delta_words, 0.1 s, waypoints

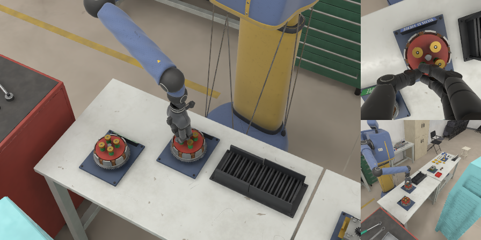R -53 1626 1190, -1 100 0, 63 1 -78, 0, tips 0 -8 172, 15 3 172, -15 8 176. Base. Camera 1749, -2 79 62, 100 3 0

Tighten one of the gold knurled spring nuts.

R right 7 down 10 away 4 cw 17 tipright 1t500501501i500505503m500500500 B500500500
